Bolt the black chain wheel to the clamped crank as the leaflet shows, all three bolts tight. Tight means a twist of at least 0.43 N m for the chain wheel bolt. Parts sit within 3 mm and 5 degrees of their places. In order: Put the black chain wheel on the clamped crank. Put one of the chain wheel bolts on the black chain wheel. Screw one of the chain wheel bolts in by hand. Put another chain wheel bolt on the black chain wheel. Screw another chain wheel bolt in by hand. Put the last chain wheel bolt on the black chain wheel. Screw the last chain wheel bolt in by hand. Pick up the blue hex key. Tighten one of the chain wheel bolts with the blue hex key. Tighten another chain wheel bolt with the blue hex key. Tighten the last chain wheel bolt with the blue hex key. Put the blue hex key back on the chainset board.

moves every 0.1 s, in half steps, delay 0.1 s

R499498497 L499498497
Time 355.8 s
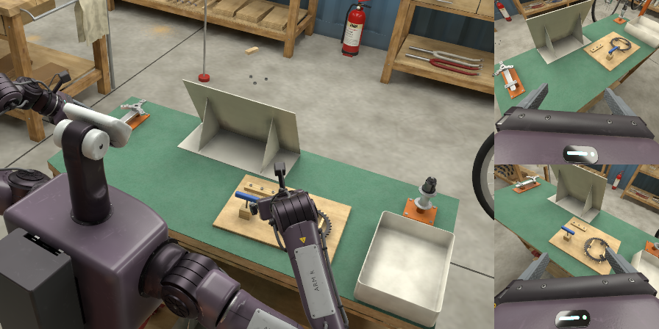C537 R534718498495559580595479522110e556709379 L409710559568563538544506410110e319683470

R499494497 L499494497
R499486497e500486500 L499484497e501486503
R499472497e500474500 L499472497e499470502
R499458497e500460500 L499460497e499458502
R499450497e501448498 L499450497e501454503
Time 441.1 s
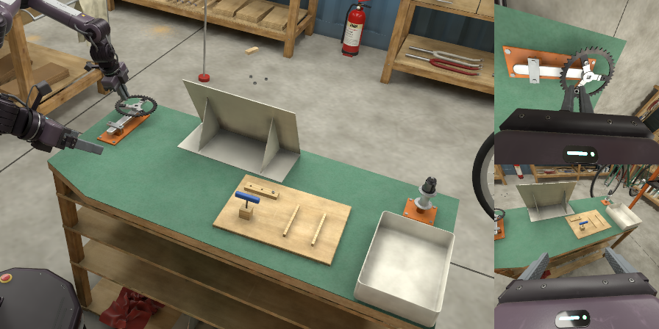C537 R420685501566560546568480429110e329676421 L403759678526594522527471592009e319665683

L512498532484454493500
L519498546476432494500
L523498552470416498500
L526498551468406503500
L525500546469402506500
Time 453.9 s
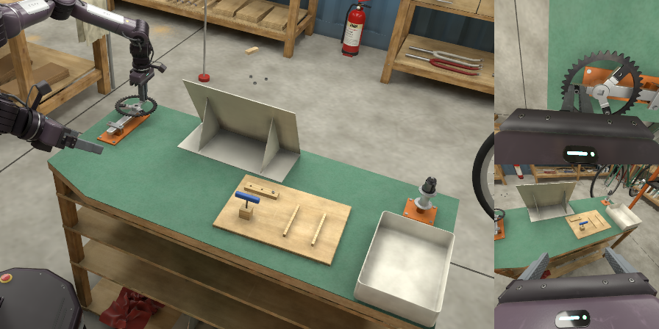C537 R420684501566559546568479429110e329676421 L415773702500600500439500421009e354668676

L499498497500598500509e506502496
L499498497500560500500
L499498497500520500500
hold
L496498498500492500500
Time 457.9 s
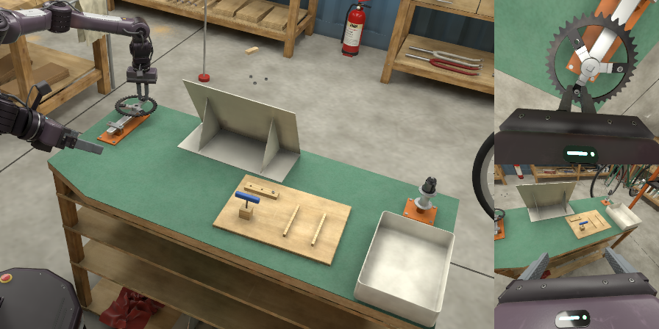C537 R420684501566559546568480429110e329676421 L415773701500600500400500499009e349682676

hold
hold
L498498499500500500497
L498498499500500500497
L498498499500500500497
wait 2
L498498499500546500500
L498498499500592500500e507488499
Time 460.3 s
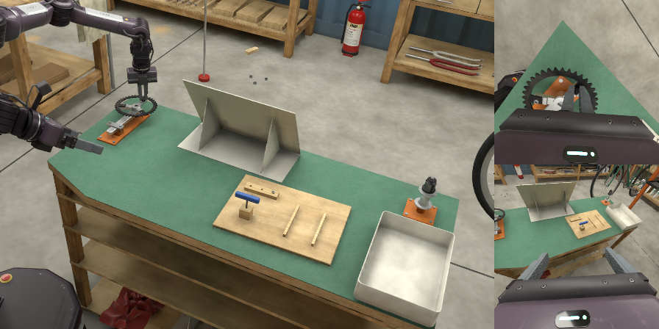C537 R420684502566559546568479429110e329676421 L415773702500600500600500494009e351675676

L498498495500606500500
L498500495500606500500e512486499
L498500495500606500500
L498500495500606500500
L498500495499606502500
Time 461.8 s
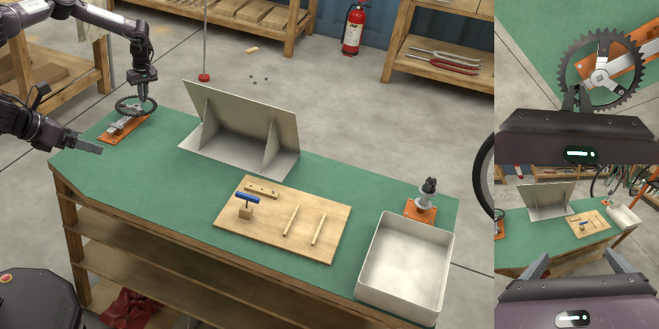C537 R420684501566559546568480429110e329676421 L415773701500600500415500448014e353669676

L497498501
L497498501500490500500
L498498499500454500500
L497496497500414500500
L496498498500396500500
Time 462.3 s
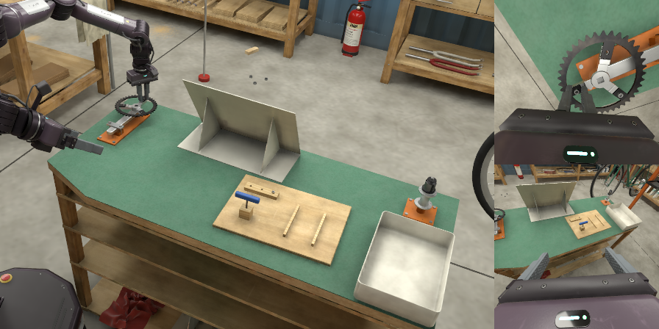C537 R420684501566559546568480429110e329676421 L415773701500600500438500421017e353670676

L498498499501394498500e503502499
L498498499501394498500
L498496499500394500500
L496498498500394500500
L499498497500394500500
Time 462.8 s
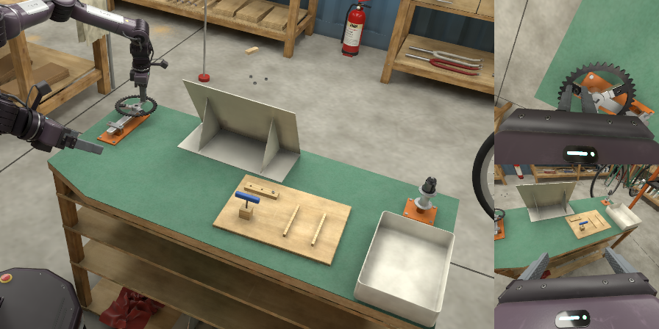C537 R420684501566559546568480429110e329676421 L415773701500600500525500403017e352672676

L496498498500394500500
L499498497501394498500
L496498498500394500500
L496498498500394500500
L499496497500394500500
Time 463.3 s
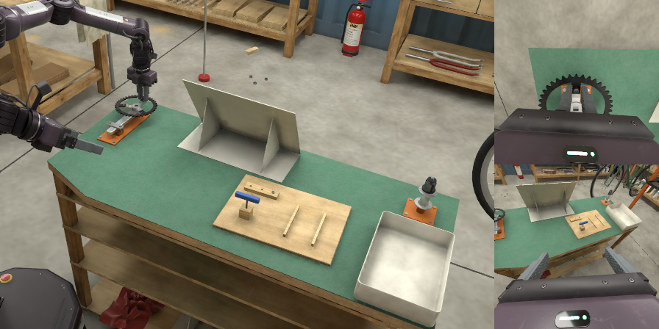C537 R420684501566559546568480429110e329676421 L415773701500600500598500482017e351675676

L499496497500394500500
L498498499500394500500
L496498498500394500500
L497498497500394500500e503502497
L498498499500394500500
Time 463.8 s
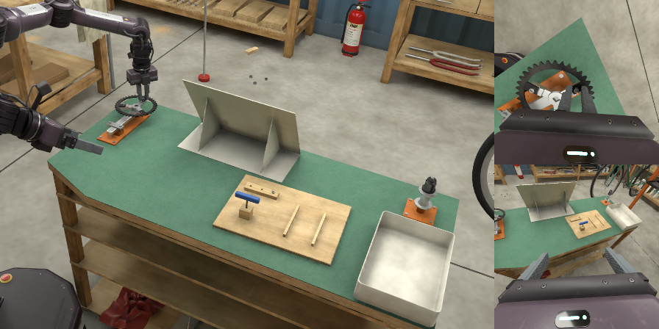C537 R420684501566559546568480429110e329676421 L415773701500600500566500575017e351677676

L498496499500394500500
L497498497500394500500
L499498497500394500500
L496498498500394500500
L497498497500394500500
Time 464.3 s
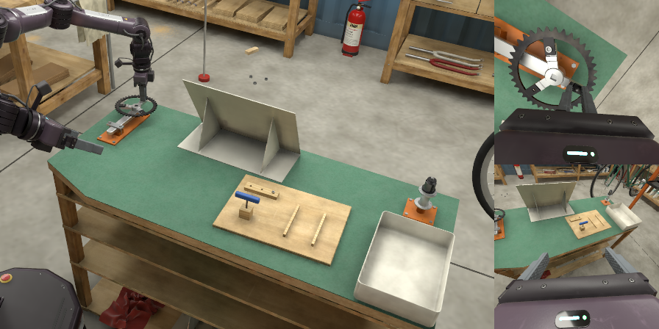C537 R420684501566559546568480429110e329676421 L415773701500600500470500596017e350679676

L498498499500394500500
L498498499500394500500
L496496498500394500500e503502499
L497496497501394498500
L498496499501402498500
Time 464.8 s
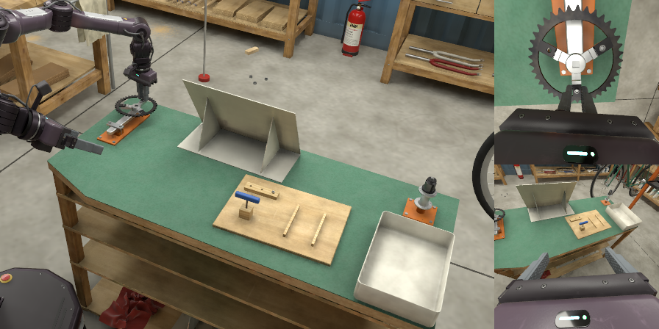C537 R420684501566559546568480429110e329676421 L415773701500600500403500524017e349681676

L496498498500440500500
L499498497500480500500
L499498497
L498498499500500500490
hold
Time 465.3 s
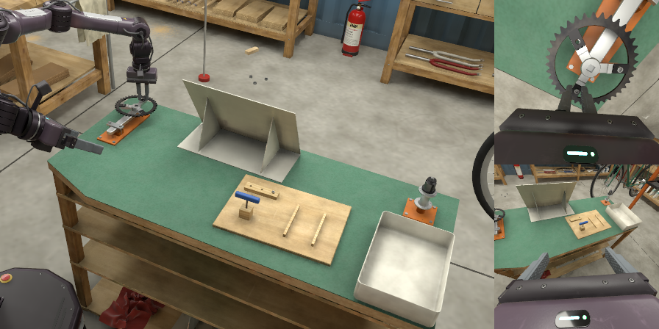C537 R420684501566559546568480429110e329676421 L415773701500600500400500497017e350682676

hold
hold
hold
hold
hold
L499498497500500500497
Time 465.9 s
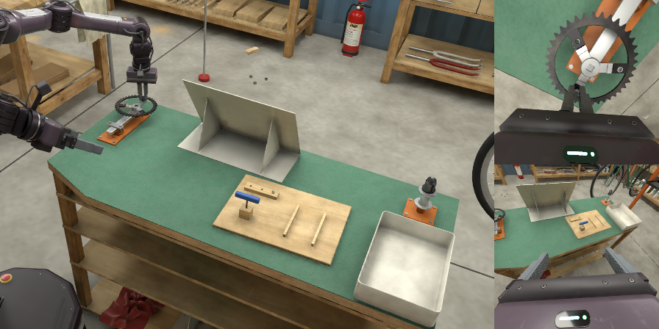C537 R420684501566559546568480429110e329676421 L415773701500600500400500497009e350682676

hold
hold
L499498497501546498500
L499498497500592500500
L499498497500606500500
L499498497500606500500
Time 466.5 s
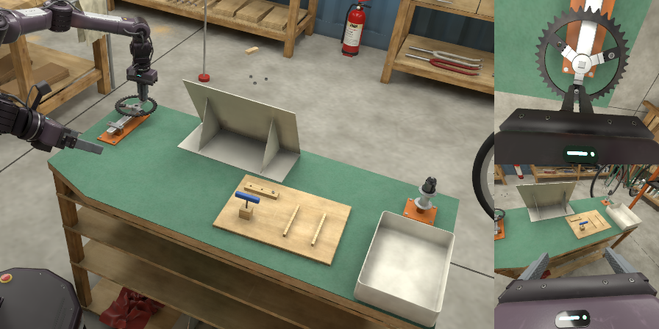C537 R420684501566559546568480429110e329676421 L415773702500600500413500550009e350681676

L499498497500606500500
L499498497500606500500
L499498497500606500500e505488498
L499498497500606500500
L499498497500606500500
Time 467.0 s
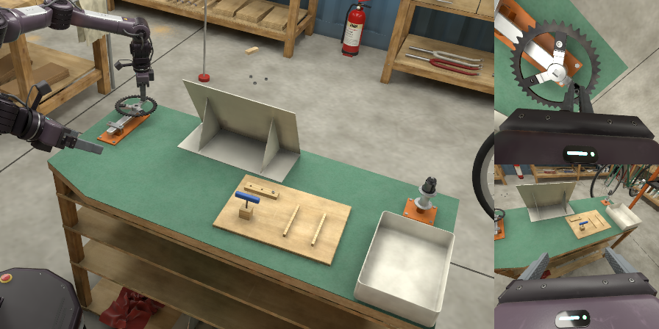C537 R420684501566559546568479429110e329676421 L415773702500600500498500600009e351678676

L499498497500608500500
L499498497500608500500
L499498497500606500500
L499498497500606500500
L499498497500606500500
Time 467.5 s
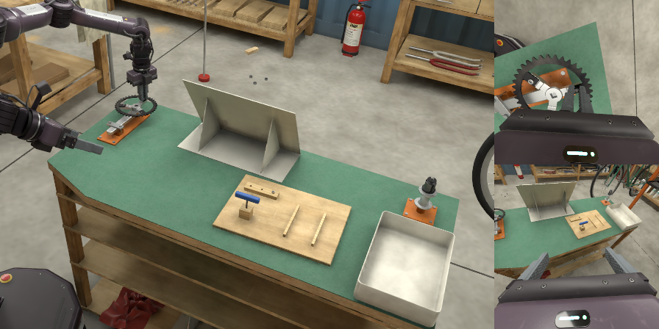C537 R420684501566559546568480429110e329676421 L415773702500600500590500544009e351677676

L499498497500606500500e505490498
L499498497500606500500
L499498497500606500500
L499498497500606500500
L499498497500606500500
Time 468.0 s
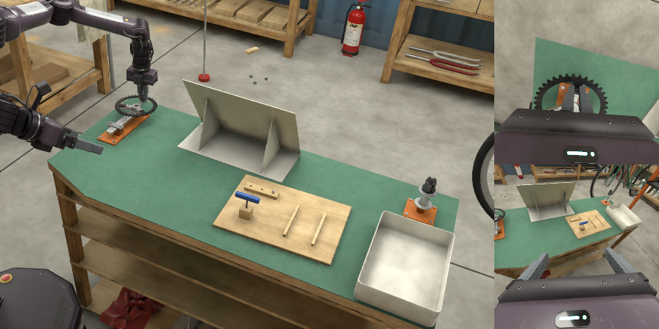C537 R420684501566559546568479429110e329676421 L415773702500600501589500455009e351674676

L497498497500606500500e512488499
L497498497500606500500
L497498497500606500500
L497498497500606500500
L497498497499606502500
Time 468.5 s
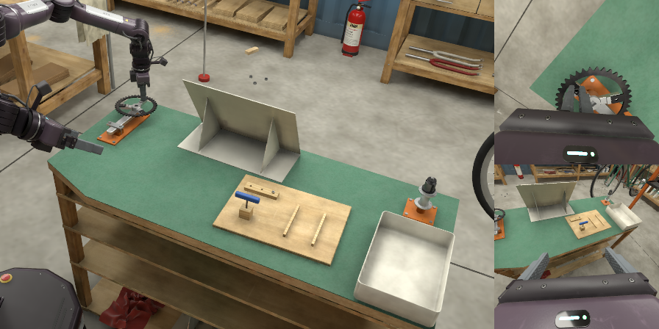C537 R420684502566559546568480429110e329677421 L415773702500600500497500400009e352672676

L499498497499606502500
L499498497500606500500
L499498497500606500500
L499498497500598500500
L499498497500560500500
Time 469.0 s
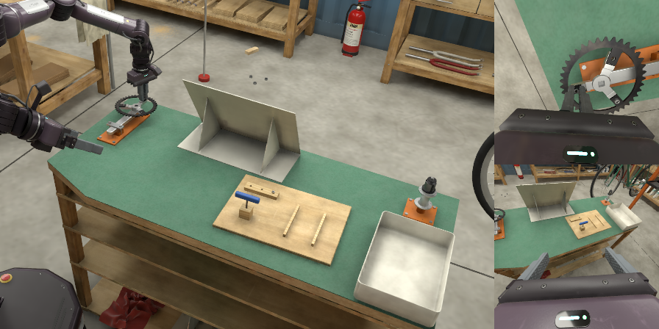C537 R420684501566559546568479429110e329677421 L415773702500600501417500444009e353670676

L499498497500520500500
hold
hold
L499498497498500499514
hold
hold
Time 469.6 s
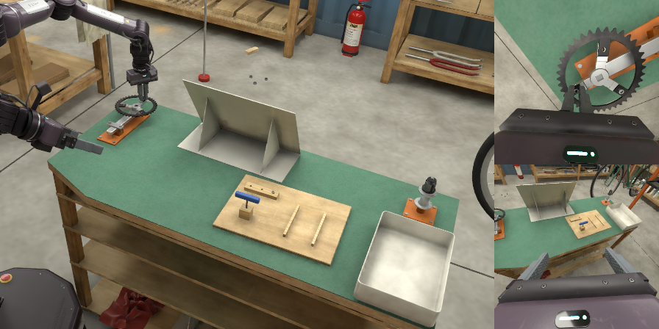C537 R420684501566559546568480429110e329676421 L415773702500600500415500448009e354669676

hold
hold
hold
L495484498501486498500
L494460495503464499500e485482509
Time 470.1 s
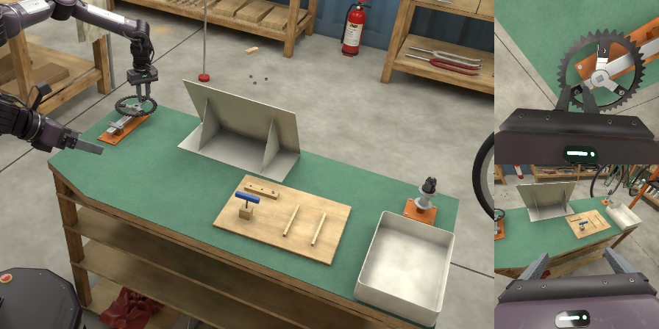C537 R420684501566560546568480429110e329677421 L415772701500600500417500444023e353669676

L491442485503438493500e457478518
L485432469507416485500
L478438455509404475500
L475450443510402467500
L473464438507408466500
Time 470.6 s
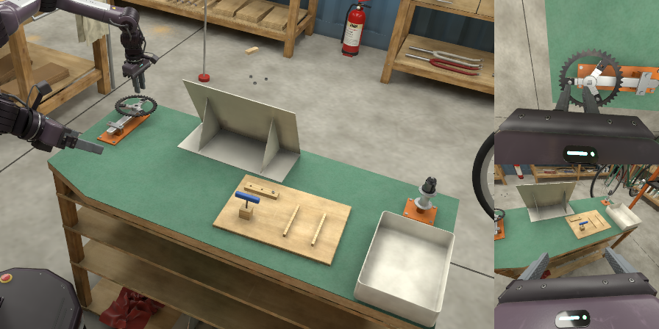C537 R420684501566559546568479429110e329677421 L412758694513599510473513405023e330667683

L476474437502420466500
L479480445497436472500
L482484457495454482500
L488492473495472491500
L494496489
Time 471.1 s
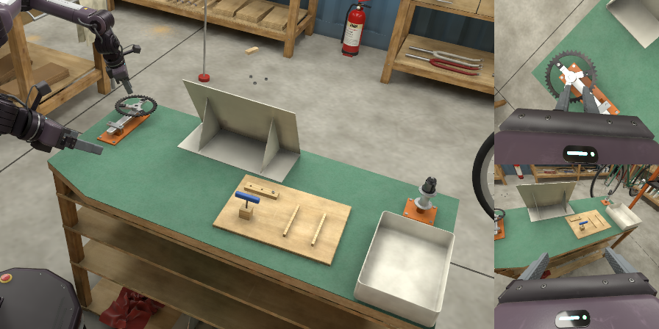C537 R420684501566559546568480429110e329676421 L406752679526594523537512408023e318668683

hold
hold
hold
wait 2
L496500498
hold
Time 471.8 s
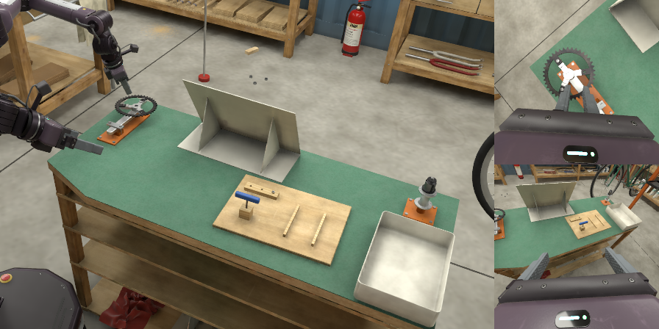C537 R420684501566559546568480429110e329676421 L406752679526594522539511408023e318668683

hold
hold
B503498497
B513490489
B525480479
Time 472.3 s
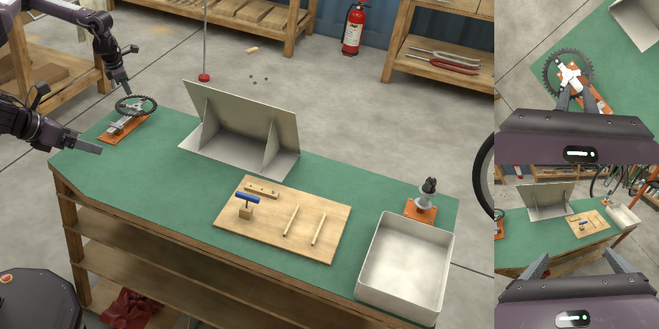C537 R420684499567559545566479428110e330676419 L409752677527594521538510408023e323668681

B534472472
B538469469
B536471471
B527479478
B514489488
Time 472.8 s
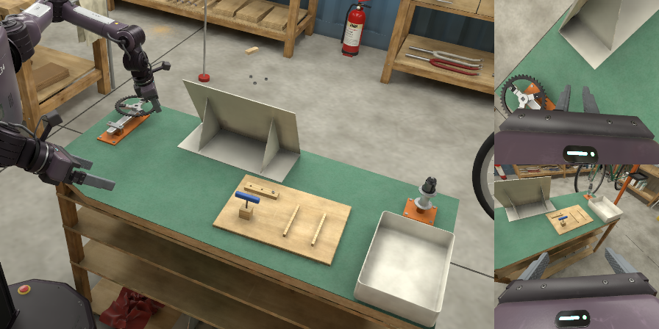C537 R436686468571560538559481421110e334676402 L442752647528594520527512405023e354668663

B506495494
B512493491
L498500504498500499500 B524485482
B535478474
B540475471
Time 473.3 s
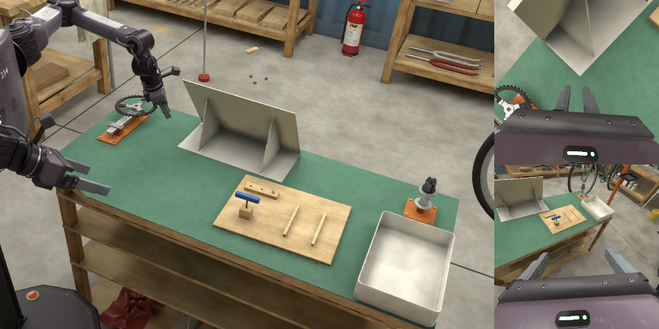C537 R440684455574559532553479418110e336676394 L459752632530594516521510403023e371668653

B538476473
B530480478
B518488487
B507496495
B507498494
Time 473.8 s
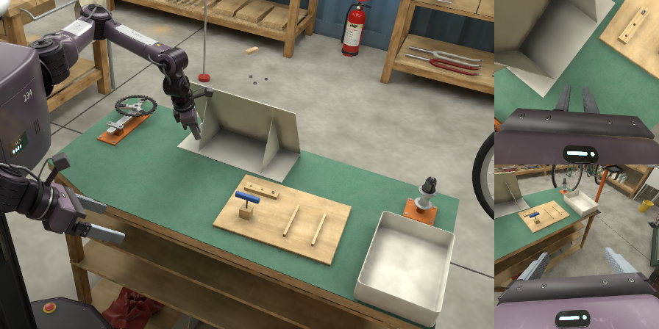C537 R446684437575559529548480415110e339677383 L476751613531594515516511402023e390668639

B517494487
B530489479
B539485474
B545483471
B545482471
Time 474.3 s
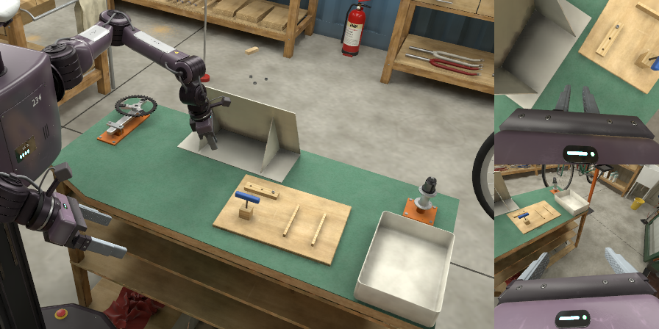C537 R457685416577560521540480411110e343676374 L502752589532594512506511401023e417668625

B541484472
B535487476
B526490482
B516494489
hold
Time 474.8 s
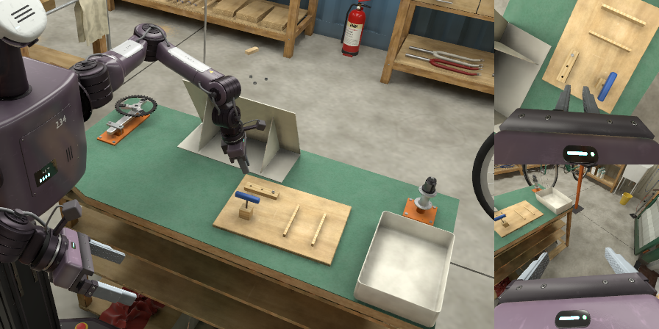C537 R462684400579559516534480408110e346677363 L519752569533594510499511401023e439668608

hold
hold
hold
hold
hold
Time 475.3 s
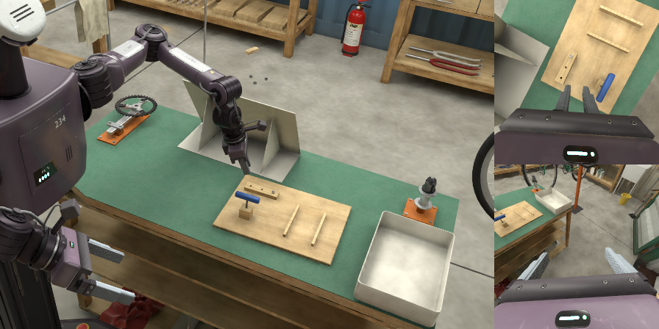C537 R461684401579559516534479408110e346676364 L519752570533594510499510401023e440668608

hold
hold
hold
hold
L516508507496490500500
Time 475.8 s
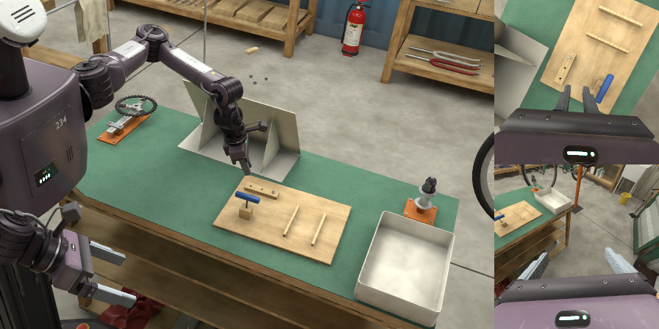C537 R461684401579559516534479408110e346676363 L519752570533594509500510400023e440668608

L537518516491478505500
L554528522485466513500
L564536528481454522500
L561544529482450527500
L552546525484452526500
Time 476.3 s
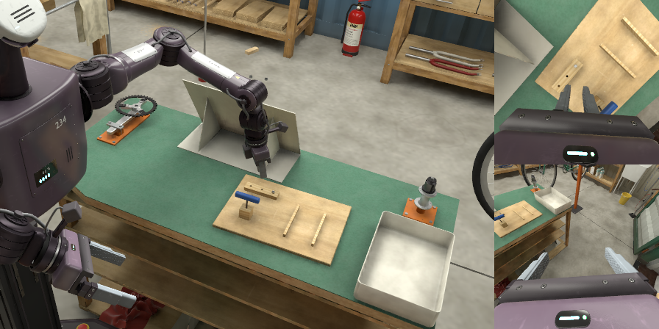C537 R462684401579560516534480408110e346676363 L534761576515599505534499406023e459667598

L539548520488456521500
L527550512493462516500
L516544509496472509500
L506534505498482504500
L499520502
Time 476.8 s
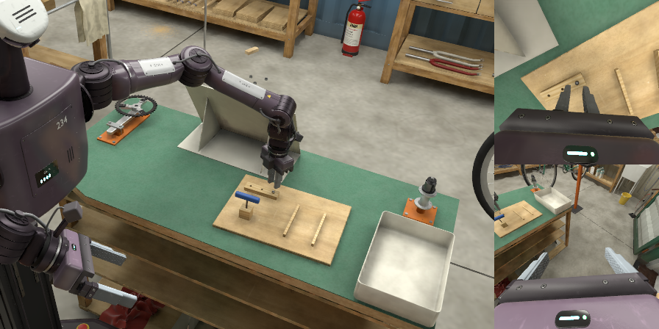C537 R462684401579559516534480408110e346677363 L542775579500600499562500421023e474673582

L497506501501498498500
L497498501
hold
hold
hold
hold
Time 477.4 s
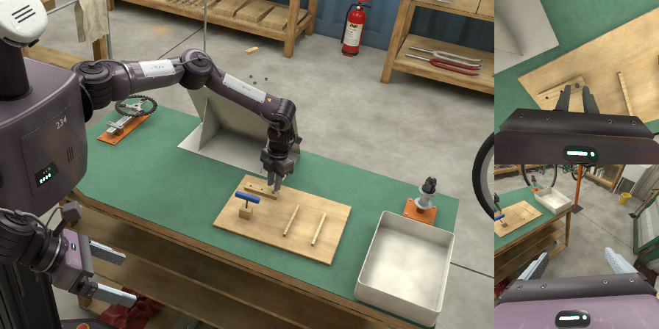C537 R462684401579559516534480408110e346676363 L542775579500600500562500422023e474673582

L498496499
hold
hold
L496500498
L497512497
L499524497
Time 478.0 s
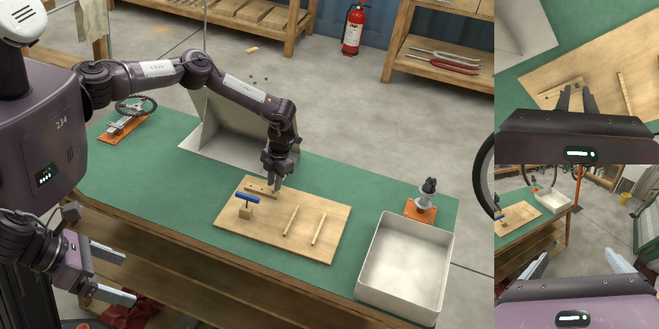C537 R461684401579559516534480408110e346676363 L542777579501600500562499422023e474674582

L498524499
L496518498
L496510500
hold
hold
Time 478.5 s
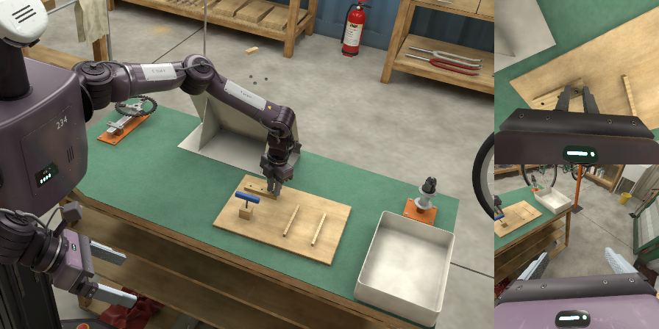C537 R462684401579559516534480408110e346677363 L542781579501600500562499422023e475676580

L498496499500500500484
hold
hold
hold
hold
hold
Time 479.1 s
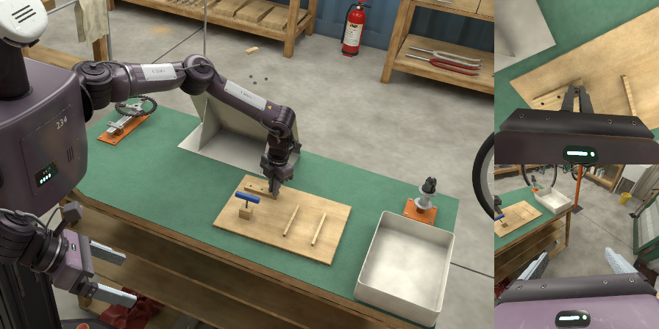C537 R462684401579559516534480408110e346677363 L542781579500600500562500422009e475676580

hold
L496498500500500500497
L496498500500500500497
L498498499500500500497
L498498499500500500497
L496498498500500500497
L496496500500500500497
L497484501500500500497
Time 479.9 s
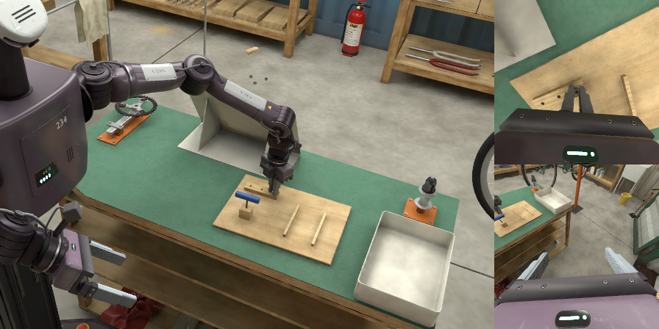C537 R462684401579559516534480408110e346677363 L542780579500600500562500422009e475676580

L498468499500496500497
L496456498501476498497
L495448498502454496500
L487440494500432491500e469474541
L478438490499414487500e458474551
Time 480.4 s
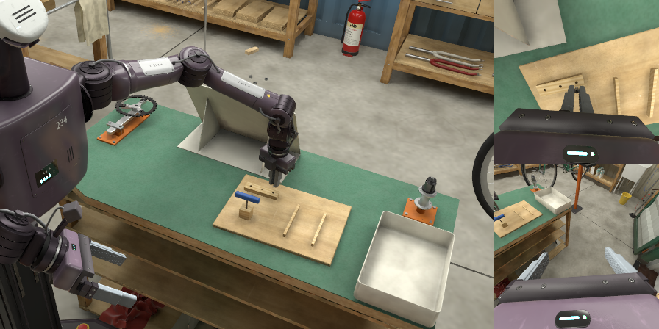C537 R462684401579559516534480408110e346677363 L541769578504600501584497446009e470671587

L470444489499408482500
L465452485496406479500
R496500498 L459460479491406476500
L453466477487408475500
L451470476485410476500
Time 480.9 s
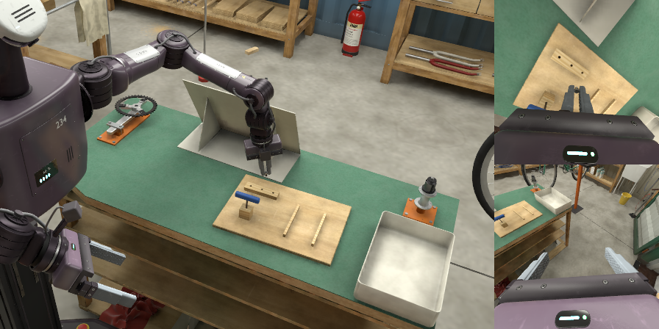C537 R462684401579559516534480408110e346676363 L531756574522597506592477533009e452668602

L451472476481414478500
L453474477481424483500
L459476479482438486497
L468482484487454490500
L474486489489468495500
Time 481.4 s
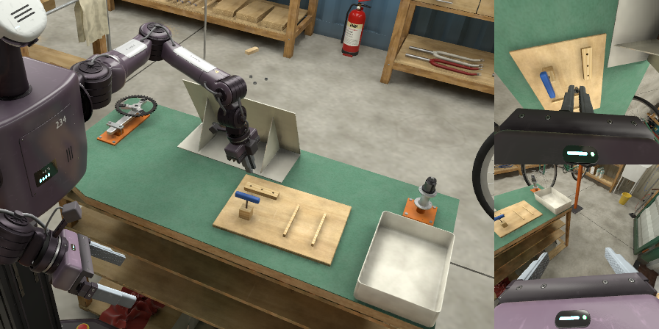C537 R461684401579559516534480408110e346676363 L519749568533594510545475586009e442666607

L485492493494484499500
L496498498498496499497
L498500499500500500500
hold
L497498501
hold
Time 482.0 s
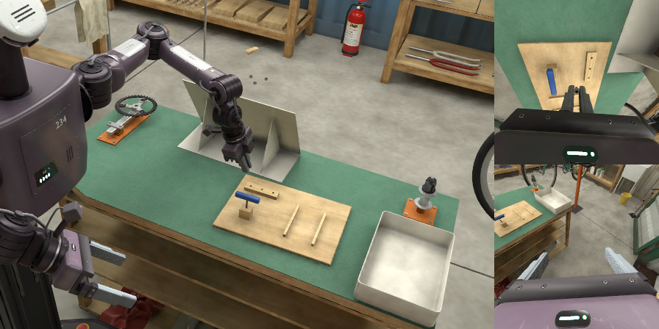C537 R461684401579559516534480408110e346676363 L518749568533594510541477588009e441666608

hold
L498498499
hold
B499500501
B491503506
B478507515
B464511525
B453514532
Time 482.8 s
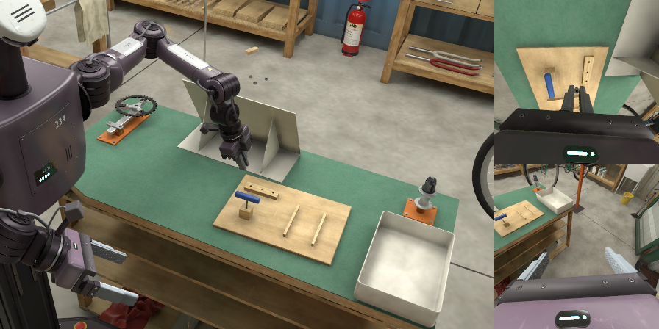C537 R460685409578560519538480410110e345677368 L508749578532594512537476590009e428666617

B449515535
B452514533
B460511528
B473508519
B488504508
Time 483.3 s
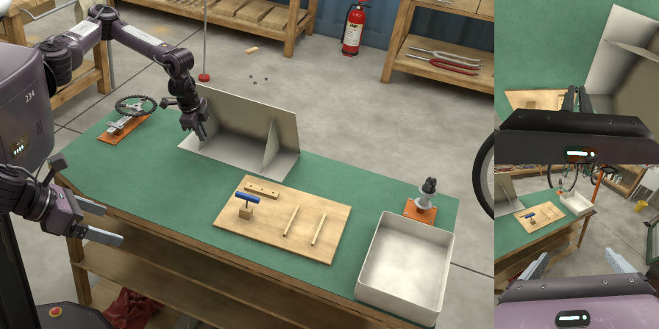C537 R446684436576559527547479414110e340676381 L477749609531594514527477594009e395666637

B492504506
B482510514
B468518525
B459523531
B456524532
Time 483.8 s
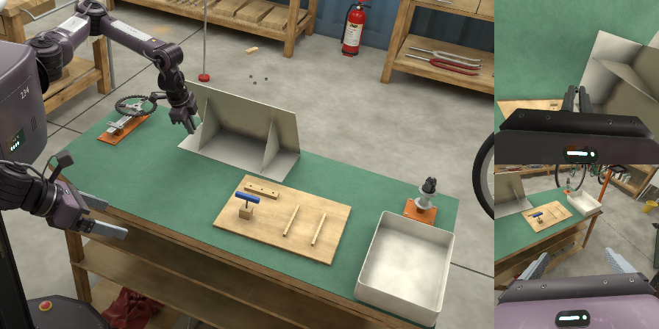C537 R445686447573560533553481417110e338677390 L464749622529594517521476595009e374666650

B460522529
B471516521
B486507511
B493504506
B486510512
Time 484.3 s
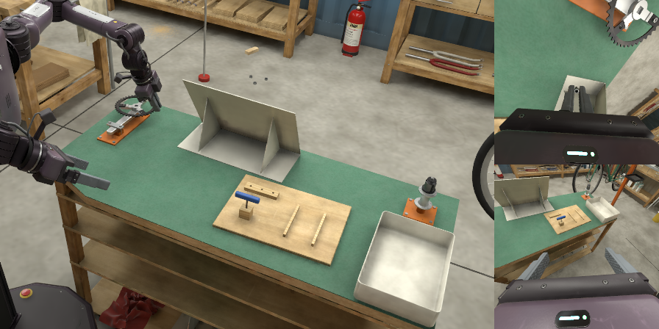C537 R434684469571559538559480422110e335677401 L439749645529594519513477596009e354666662

B473520522
B463527530
B459530532
B461528530
B470521522
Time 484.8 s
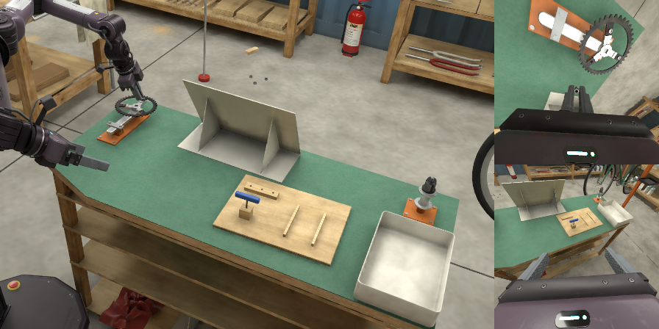C537 R421683496567559544566478428110e331677417 L410749671527594521504477597009e320666679

B484511512
hold
hold
hold
hold
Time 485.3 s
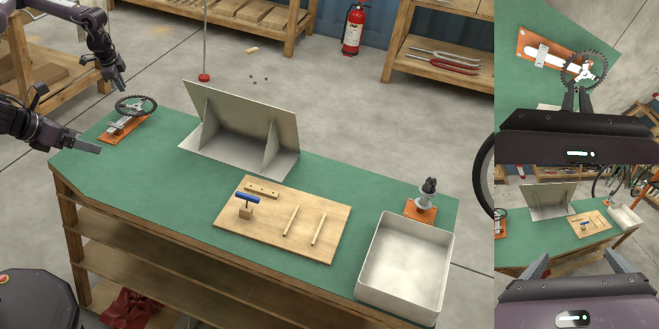C537 R420685500565559547569480430110e329676420 L403748676525594523501476597009e316666682

hold
hold
hold
hold
hold
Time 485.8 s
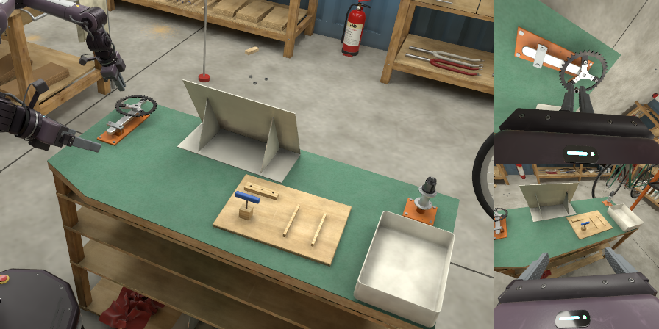C537 R419684502565559547569479430110e329676420 L402749677526594522501477597009e315666682

hold
L510508502493480497500
L526518505484458497500
L541528505475440502500
L548532506469426506500
